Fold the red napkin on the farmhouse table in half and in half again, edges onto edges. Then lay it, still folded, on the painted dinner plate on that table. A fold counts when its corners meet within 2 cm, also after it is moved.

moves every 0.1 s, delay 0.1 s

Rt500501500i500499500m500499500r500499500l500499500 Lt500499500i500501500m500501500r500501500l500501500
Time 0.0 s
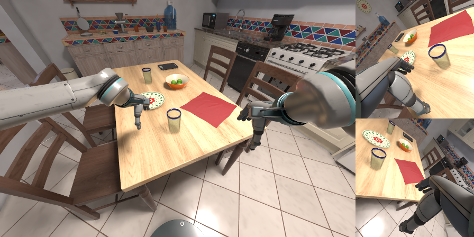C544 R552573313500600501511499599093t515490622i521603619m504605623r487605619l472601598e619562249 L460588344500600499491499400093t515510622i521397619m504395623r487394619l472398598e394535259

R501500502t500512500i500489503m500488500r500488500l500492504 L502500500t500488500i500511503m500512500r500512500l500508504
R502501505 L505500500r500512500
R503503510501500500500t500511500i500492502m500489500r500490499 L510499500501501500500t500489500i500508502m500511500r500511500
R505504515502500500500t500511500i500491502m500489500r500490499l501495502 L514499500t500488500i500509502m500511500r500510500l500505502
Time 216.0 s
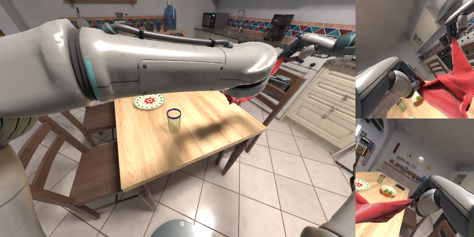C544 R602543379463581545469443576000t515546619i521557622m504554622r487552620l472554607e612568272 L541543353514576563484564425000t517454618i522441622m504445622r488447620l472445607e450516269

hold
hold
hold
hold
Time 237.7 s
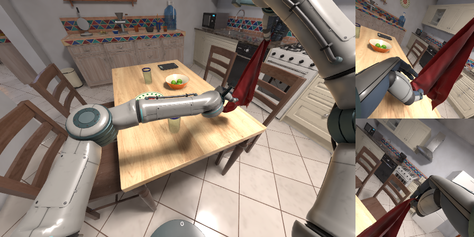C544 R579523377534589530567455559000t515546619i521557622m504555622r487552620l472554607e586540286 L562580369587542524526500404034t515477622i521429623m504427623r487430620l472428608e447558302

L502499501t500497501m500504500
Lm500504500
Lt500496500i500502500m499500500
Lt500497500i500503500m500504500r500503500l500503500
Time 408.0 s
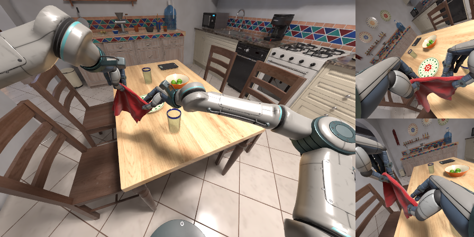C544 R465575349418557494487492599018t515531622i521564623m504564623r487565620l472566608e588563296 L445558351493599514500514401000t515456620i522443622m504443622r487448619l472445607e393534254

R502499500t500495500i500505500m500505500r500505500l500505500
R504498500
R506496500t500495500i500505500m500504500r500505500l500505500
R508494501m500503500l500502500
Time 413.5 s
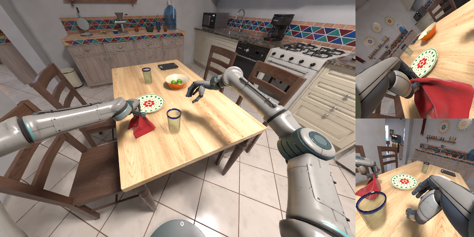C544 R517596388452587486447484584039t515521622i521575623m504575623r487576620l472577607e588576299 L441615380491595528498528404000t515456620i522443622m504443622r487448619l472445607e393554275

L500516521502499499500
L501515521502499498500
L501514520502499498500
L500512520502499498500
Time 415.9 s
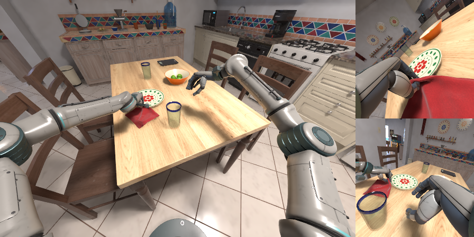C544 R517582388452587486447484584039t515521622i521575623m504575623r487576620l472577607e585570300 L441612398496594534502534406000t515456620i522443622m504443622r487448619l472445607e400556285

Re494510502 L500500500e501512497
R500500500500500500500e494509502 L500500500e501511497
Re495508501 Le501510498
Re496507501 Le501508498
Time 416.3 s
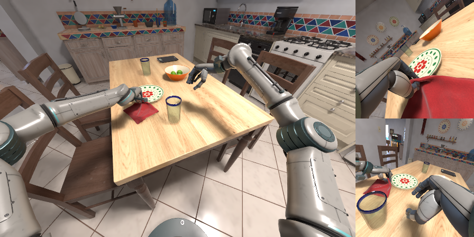C544 R517574388452587486447485584039t515521622i521575623m504575623r487576620l472577607e582566300 L441604398496594534502534406000t515456620i522443622m504443622r487448619l472445607e401553283

R500500499
Re498504501 L500501500e500505499
Le500504500
hold
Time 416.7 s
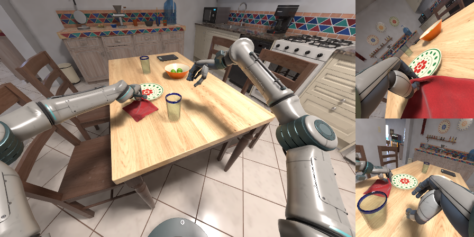C544 R517571388453587486447485584039t515521622i521575623m504575623r487576620l472577607e582565301 L441602398496594534502534406000t515456620i522443622m504443622r487448619l472445607e401551283

hold
hold
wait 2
L500498502
L500495504501500500500
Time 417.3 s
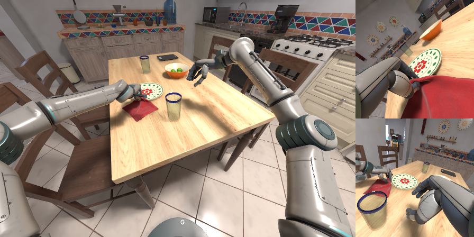C544 R517571388453587486447485584039t515521622i521575623m504575623r487576620l472577607e581565301 L441601398496594534502534406000t515456620i522443622m504443622r487448619l472445607e401552283

L500492507502500500500
L501491509502500500500
L501490511503500500500
L501490512503500500500
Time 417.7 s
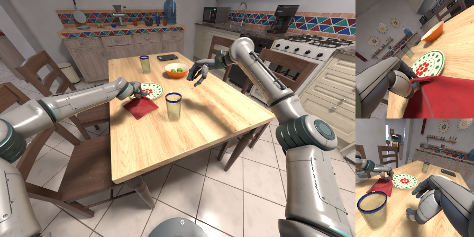C544 R517571388453587486447485584039t515521622i521575623m504575623r487576620l472577607e581565301 L442598402496593537502537407000t515456620i522443622m504443622r487448619l472445607e403551285

L500492514504500500500
L500496516505500500500
L500500518505499499500
L501501520506499499500
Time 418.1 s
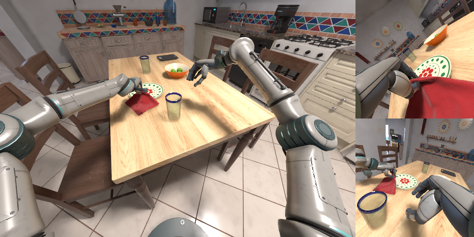C544 R517571388453587486447485584039t515521622i521575623m504575623r487576620l472577607e581565301 L442595408496590542502542409000t515456620i522443622m504443622r487448619l472445607e406553288

L501502520506499499500
L500501519506500499500
L500501519506500499500
L500502518505499499500
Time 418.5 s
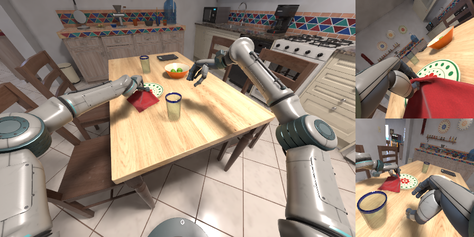C544 R517571388453587486447485584039t515521622i521575623m504575623r487576620l472577607e581565301 L442595417497587550504550413000t515456619i522443622m504443622r487448619l472445607e411557292

L501501514504499499500
L501500510503500500500
R500500500 L500500505502500500500
hold
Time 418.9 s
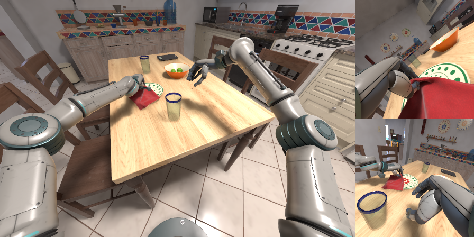C544 R517571388453587486447485584039t515521622i521575623m504575623r487576620l472577607e581565301 L442596423497584554505554416000t515456619i522443622m504443622r487448619l472445607e414559295

hold
hold
hold
L500501503501500500500
L500501507503500500500
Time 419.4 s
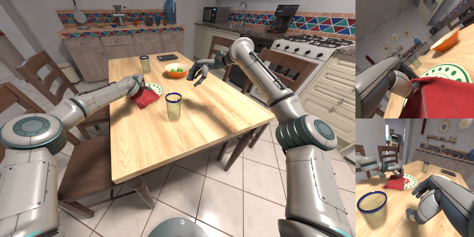C544 R517571388453587486447485584039t515521622i521575623m504575623r487576620l472577607e581565301 L442596423497584555505555416000t515456619i522443622m504443622r487448619l472445607e414560295

L501502513506500500500
L501503517508500500500
L501504518508500501500
L502504517508500501500
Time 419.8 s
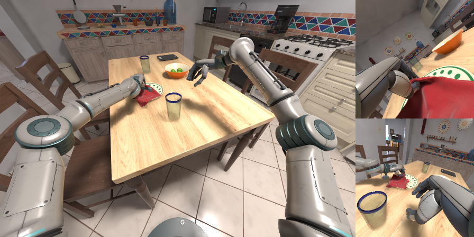C544 R517571388453587486447485584039t515521622i521575623m504575623r487576620l472577607e581565301 L443596429497578562504562422000t515456619i522443622m504443622r487448619l472445607e418565299

L501504516507500500500
L500504515505500500500
L500504514503500500500
L501504514503500500500
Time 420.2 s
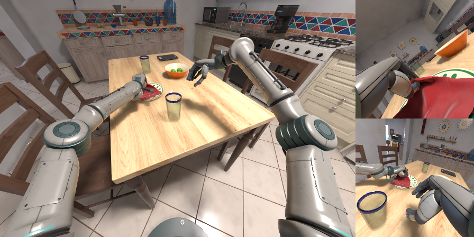C544 R517571388453587486447485584039t515521622i521575623m504575623r487576620l472577607e581565301 L443598436497573568504568427000t515456619i522443622m504443622r487448619l472445607e426572302

L500504514503499500500
L500505513502499500500
L499505509
L500502505502500501500e529517502
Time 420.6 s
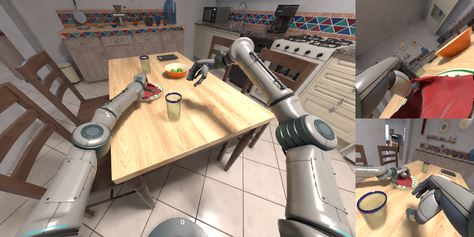C544 R517571388453587486447485584039t515521622i521575623m504575623r487576620l472577607e581565301 L443600442496571571504571429000t515456619i522443622m504443622r487448619l472445607e439579305

L500499502e519511501
L501499501501500500500e509504500
Le503501500
hold
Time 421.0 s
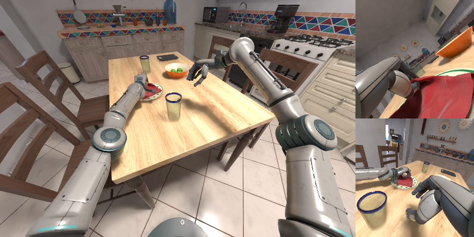C544 R517571388453587486447485584039t515521622i521575623m504575623r487576620l472577607e581565301 L443600443496569572504572431000t515456619i522443622m504443622r487448619l472445607e444582305

L500500500
L500499500t501495498i499505498m501501500r500498500l500498500
L500498500t500505501i499499500m500496501r500493500l499493501
L500497500t500512502i499494501m500493501r500491500l500491501e501500500
L499496500t500512502i500493501r500491500l501495500e501499500
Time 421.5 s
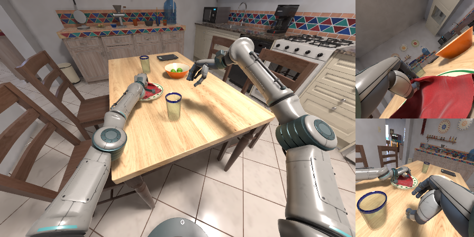C544 R517571388453587486447485584039t515521622i521575623m504575623r487576620l472577607e581565301 L443599443496569572504572431000t515457620i521443622m504442622r487445619l472443608e444581305

L500495500t500512502i500491501m500493500r500492500l500492500e501499500
L500495500r500494500l500493500e500498500
L500496500t500507500i500494500m500494500r500493500l500491500e499498500
L500496500e500498500
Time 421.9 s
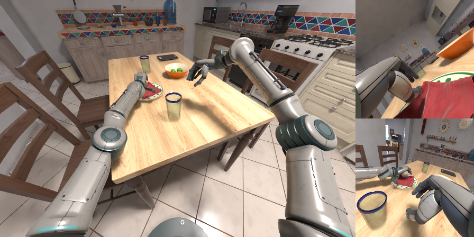C544 R517571388453587486447485584039t515521622i521575623m504575623r487576620l472577607e581565301 L443598443496569572504572431022t515471622i521434623m504434623r487434619l472433608e444581305

L500495500t500506500i500495500m500495500r500494500l500494500e500498500
L500494500t500505500i500495500m500495500r500495500l500495499e501498500
L500494500t500506500i500494500m500494500r500494500l500494499e501498500
L500493500t500505500i500495500m500495500r500495500l500495499e501498500
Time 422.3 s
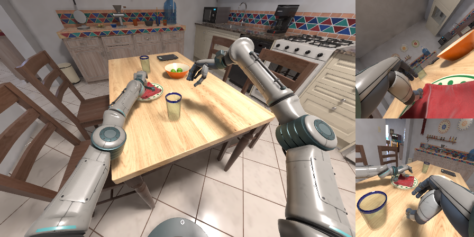C544 R517571388453587486447485584039t515521622i521575623m504575623r487576620l472577607e581565301 L443595443496569572504572431036t515478622i521427623m504427623r487427620l472425608e444580305

L500492500t500504500r500496500e501497500
L500490500i500498500e501496500
L500489500e500495500
L500489500e499495500
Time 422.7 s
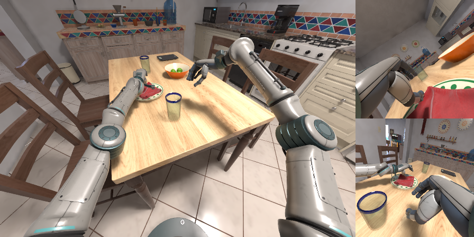C544 R517571388453587486447485584039t515521622i521575623m504575623r487576620l472577607e581565301 L443591443496569572504572431044t515482622i521423623m504423623r487422620l472421607e444578305

L500492500e499496500
Le500499500
hold
hold
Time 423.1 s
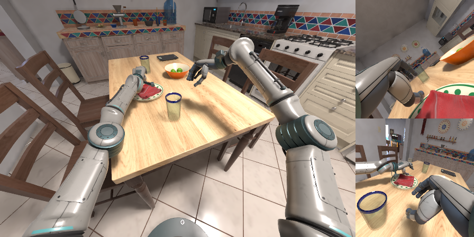C544 R517571388453587486447485584039t515521622i521575623m504575623r487576620l472577607e581565301 L443589443496569572504572431045t515482622i521423623m504423623r487422620l472421607e444577305

hold
hold
L500497497499500500500e477487499
L498497493498500500500e462477495
L494497488497500500500
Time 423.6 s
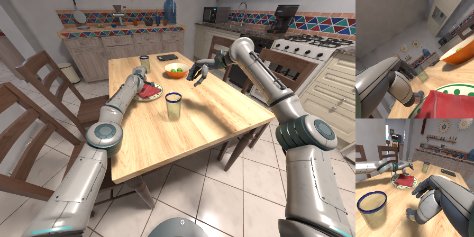C544 R517570388453587486447485584039t515521622i521575623m504575623r487576620l472577607e581565301 L443588442496570571504571430045t515482622i521423623m504423623r487422620l472421607e435571304

L494493479495500499500
L492490469492500499500
L490492463490501499500
L489495461488501499500
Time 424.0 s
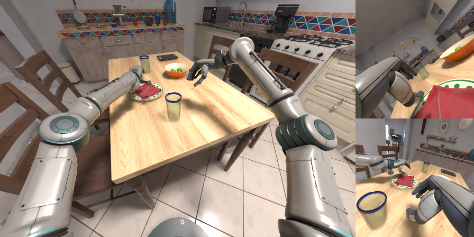C544 R517570388452587486447485584039t515521622i521575623m504575623r487576620l472577607e581565301 L440585432496576565505565424045t515482622i521423623m504423623r487422620l472421607e418558296

L489499461486501499500
L489502461484501500500
L488503461484500500500e477485477
L489503464485500499500
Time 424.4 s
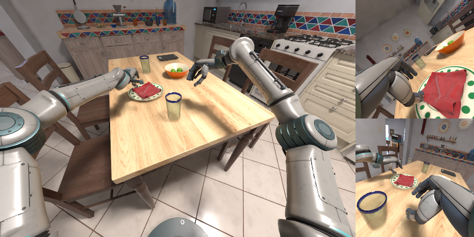C544 R517570388452587486447485584039t515521622i521575623m504575623r487576620l472577607e581565301 L434585414497587549505549413045t515482622i521422623m504423623r487422620l472421607e406549286

L492503472488501499500
L496502481491501500500
L499501491
L500500498
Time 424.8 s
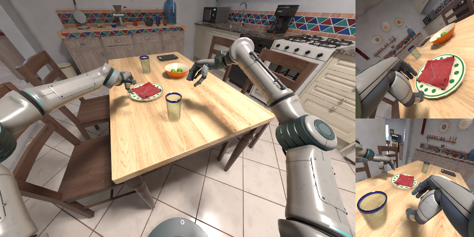C544 R517571388453587486447485584039t515521622i521575623m504575623r487576620l472577607e581565301 L431587403498593536505536407045t515482622i521422623m504423623r487422620l472421607e402547281

hold
hold
L499496493t500507500i500493500m500493500r500493500l500493498
L498492484t500513500i500489500m500487500r500488500l500489497
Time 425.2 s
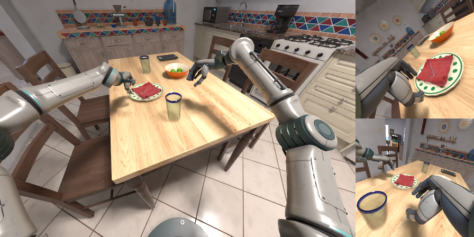C544 R517571388453587486447485584039t515521622i521575623m504575623r487576620l472577607e581565301 L431587402498594534505534406045t515483622i521422623m504423623r487422620l472420607e402546280

L497487474i500489500r500489500l500492498
L496483466501500500500l500495498
L495480461t500502500
L495480459501500500500
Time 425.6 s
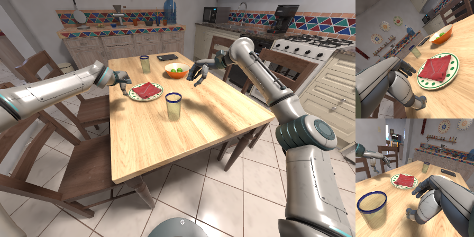C544 R517571388452587486447485584039t515521622i521575623m504575623r487576620l472577607e581565301 L430582392498594535505535407069t515495622i521411623m504410623r487410620l472411604e396544272

L496480460501500500500
L496482463501500500500
L497486471
L497491481
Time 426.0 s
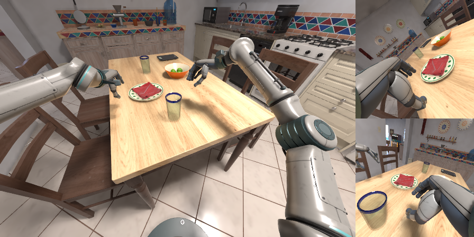C544 R517571388452587486447485584039t515521622i521575623m504575623r487576620l472577607e581565301 L428572374498593538505538408070t515495622i521410623m504410623r487410620l472410604e386544256

L499496491
L500499497
hold
hold
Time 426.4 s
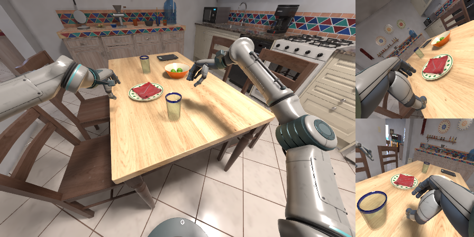C544 R517571388452587486447485584039t515521622i521575623m504575623r487576620l472577607e581565301 L427571370498593537505537407070t515495622i521410623m504410623r487410620l472410604e385545254

hold
hold
hold
hold
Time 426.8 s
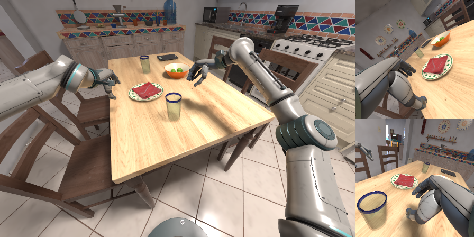C544 R517571388453587486447485584039t515521622i521575623m504575623r487576620l472577607e581565301 L427571370498593537505537407070t515495622i521410623m504410623r487410620l472410604e385545254

hold
hold
hold
hold
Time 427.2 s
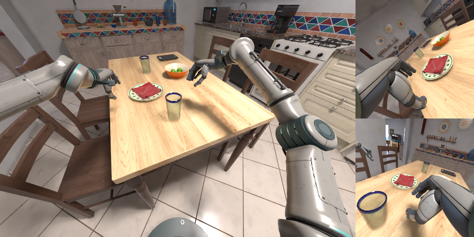C544 R517571388453587486447485584039t515521622i521575623m504575623r487576620l472577607e581565301 L427571370498593537505537407070t515495622i521410623m504410623r487410620l472410604e385545254

done
